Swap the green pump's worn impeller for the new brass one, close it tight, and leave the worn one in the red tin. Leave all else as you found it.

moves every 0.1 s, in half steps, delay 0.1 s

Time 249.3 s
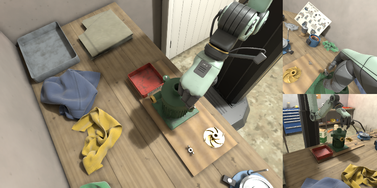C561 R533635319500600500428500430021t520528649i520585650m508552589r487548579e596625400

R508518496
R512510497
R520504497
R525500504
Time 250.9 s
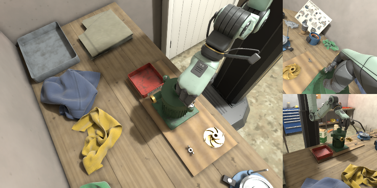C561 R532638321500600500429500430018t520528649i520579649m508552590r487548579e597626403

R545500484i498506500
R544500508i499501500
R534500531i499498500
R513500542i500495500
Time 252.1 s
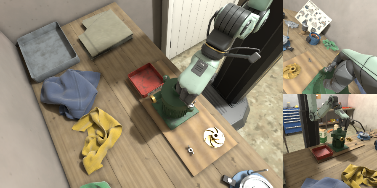C561 R532638322500600500429500430018t520528649i520578649m508552590r487548579e597626403

R543502480i498508501
R545500504
R535498526
R514500541i500496499
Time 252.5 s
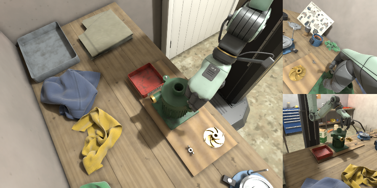C561 R540638320499600500429500430024t520528649i519590651m508552590r487548579e599626404

R492500544i500494499
R470500533i500493499
R458500516i500495499
R455500494
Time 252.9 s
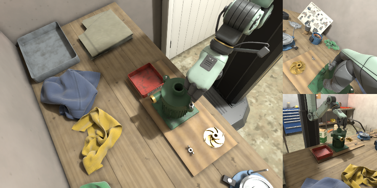C561 R538638327500600500429500429021t520528649i520583650m508552590r487548579e602626409

R462500474i499501500
R480500460
R502500454i498506501
R523500462i498508502
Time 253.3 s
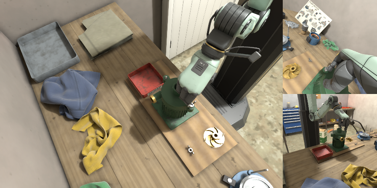C561 R532637322500600500429500430018t520528649i521579649m508552590r487548579e597626403

R541502476i498508502
R544502498
R538498523
R517498540i500496499
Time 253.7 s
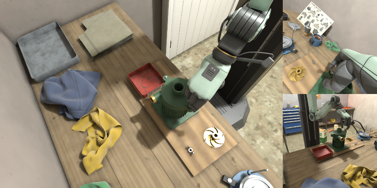C561 R539638319499600500429500430024t520528649i519590651m508552590r487548579e599626403

R496500545i500494499
R474500535i500493499
R458500519i500495499
R454500495i500497499
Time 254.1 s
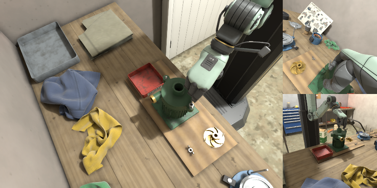C561 R538637327500600500429500429021t520528649i520583650m508552590r487548579e602626409

R461500476
R479500462i499503501
R499502454i498506501
R516502462i498509502
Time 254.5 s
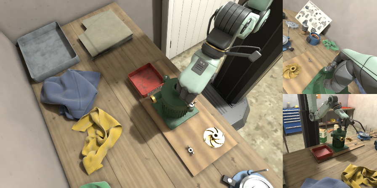C561 R532637322500600500429500430018t520528649i521578649m508552590r487548579e598626403

R530502473i498508501
R531502488i499504501
R524498501i499500500
R512498504i500497500
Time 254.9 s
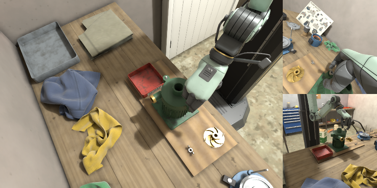C561 R537637318499600500429500430024t520528649i519590651m508552590r487548579e597626402

Ri500496499
hold
hold
Ri500499500
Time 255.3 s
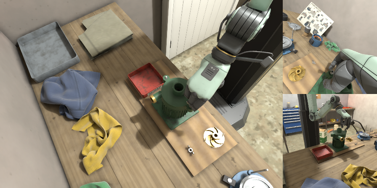C561 R538637318500600500429500430022t520528649i519585650m508552590r487548579e598626403

Ri500499500
R489498502499494502500t500503500i501496500
R466500499495484504500t500504500i501495500
R454500501491478506500t500504500i501495500
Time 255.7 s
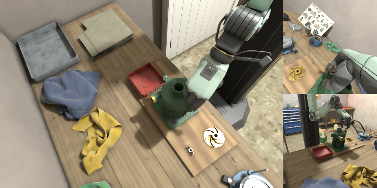C561 R536637318499600499432499427019t520529649i520583650m508552590r487548579e598626403

R457498508491476506500t500504500i500495500
R470498510494482505500t500504500i500495500
R487498508495492504500i500495500
Rt500504500i501495500
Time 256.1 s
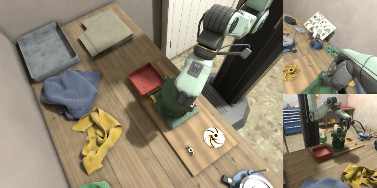C561 R528637320496600493443492418011t520534649i521577650m508552590r487548579e596626403

Rt500504500i501495500
Ri500495500
Rt499504500i500495500
Rt499504500i500495500
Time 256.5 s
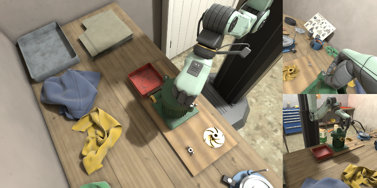C561 R528637320495600492443491418005t520538649i521572650m508552590r487548579e597626403

R500500500t500504500i501495500
Rt500504500i501494500
Rt500504500i501495500
Rt500504500
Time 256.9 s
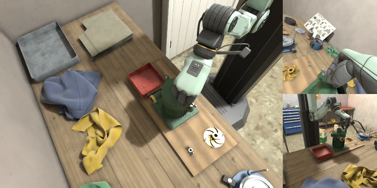C561 R528637320495600492443491418000t520543649i522565651m508552590r487548579e597626403

Rt500501500
Rt501504499i501494498m500500499r500500499
Rt501508497i502490496m500500496r500500496
Rt501510497i502489496
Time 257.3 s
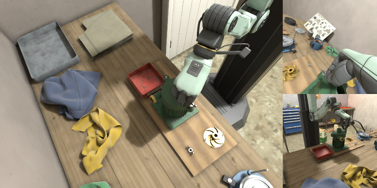C561 R528637319495600492443491418000t520544649i522564651m508552589r487548579e597626403

Rm500500496r500500496
Ri501488496m500500496r500500497
R502494501m500500496r500500497
R502486501m500500496r500500497
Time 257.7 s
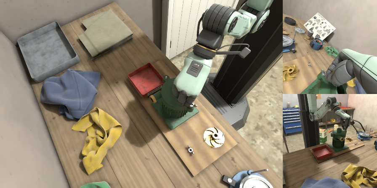C561 R528637319495600492443491418000t520546648i522563651m508552583r487549574e597626403

R502476494501502498500m500500496r500501497
R503468482501504498500
R506474462500508500500m500500497r500501497
R513492440502512501500
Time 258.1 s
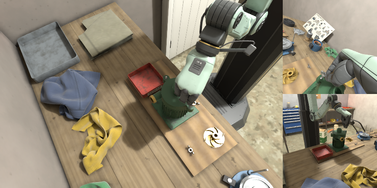C561 R528632318496600493442492419000t519545648i522562650m508552579r487549571e594625400

R517516425502514501500i502490497m500501498r500501498
R519540419500516500500
R517562425497516500500m500501498r499502499
R514574435499516502500
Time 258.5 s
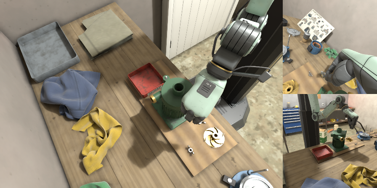C561 R532637301495600494433493426000t519545649i523562650m508553577r487551568e592624393

R513582442499518502500t503510497
R514586445497518500500
R512584447497516500500
R510576447499516502500
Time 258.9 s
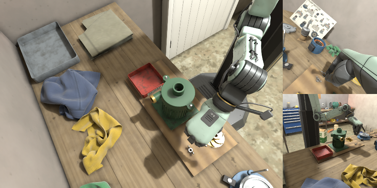C561 R535655288494600495424492436000t519545649i523562650m508554575r486552568e593624389

R508570453499514502500
R508564463497512500500
R505556476498510499500
R503546490500506500500
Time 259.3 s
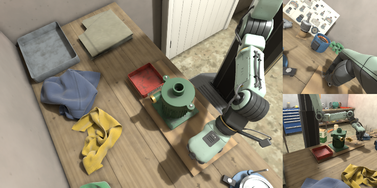C561 R537670278493600496417492444000t519545649i523562650m508554575r486552568e592622383

R500536497499504502500
R499526502
R500516503
hold
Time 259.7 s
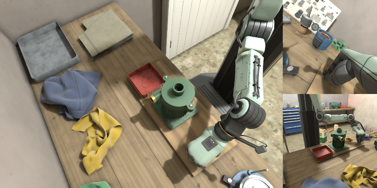C561 R537676277493600495416491446000t519545649i523562650m508554575r486552568e592622381

hold
R500502500t502505499i500495499
Rt500499500i500501500
hold
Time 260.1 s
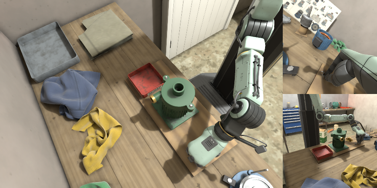C561 R537676277493600495416491446000t519544649i523562650m508554575r486552568e592622381

hold
Rt501500500i500502501
Ri500503501
R500498500t501496499i499508500m500500501r500500501
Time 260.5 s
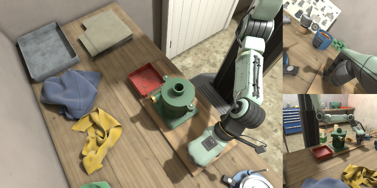C561 R537677277493600495416491446000t519542649i523563651m508554575r486552568e592622381

R500492500t500492499i498513499m500499506r500498505
R500484500t500489500i498513499m500498509r500499506
R500476503498502499500t500489500i498513500m500499506r500499506
R498466513493510500500t500490500i498510500r501499506
